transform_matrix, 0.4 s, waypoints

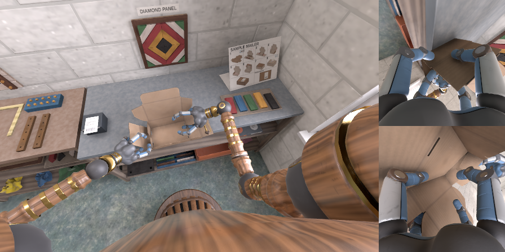R 594 -67 886, 13 88 -45, 7 45 89, 99, tips 0 -57 179, 61 0 179, 0 62 179, -68 0 179. L 509 164 892, 59 -56 -58, 70 71 2, 63, tips 0 45 177, 39 0 175, -1 -37 175, -38 0 175. Base. Camera 97 -13 1694, 49 -11 -86, -22 -97 0
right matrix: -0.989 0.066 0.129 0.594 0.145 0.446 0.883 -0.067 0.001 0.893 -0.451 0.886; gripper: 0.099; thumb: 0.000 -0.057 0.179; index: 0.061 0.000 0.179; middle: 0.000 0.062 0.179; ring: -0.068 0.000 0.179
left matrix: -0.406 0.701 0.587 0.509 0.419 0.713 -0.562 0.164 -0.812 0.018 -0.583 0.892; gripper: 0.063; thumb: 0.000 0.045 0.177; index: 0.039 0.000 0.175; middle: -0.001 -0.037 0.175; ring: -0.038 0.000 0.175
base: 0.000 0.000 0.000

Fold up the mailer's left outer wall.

right matrix: -0.989 0.066 0.129 0.591 0.144 0.378 0.914 -0.060 0.012 0.923 -0.384 0.879; gripper: 0.093; thumb: 0.000 -0.056 0.179; index: 0.056 0.000 0.179; middle: 0.000 0.057 0.179; ring: -0.067 0.000 0.179
left matrix: -0.397 0.707 0.585 0.509 0.438 0.706 -0.556 0.164 -0.807 0.036 -0.590 0.889; gripper: 0.059; thumb: 0.000 0.043 0.177; index: 0.039 0.000 0.177; middle: 0.000 -0.036 0.177; ring: -0.039 0.000 0.177
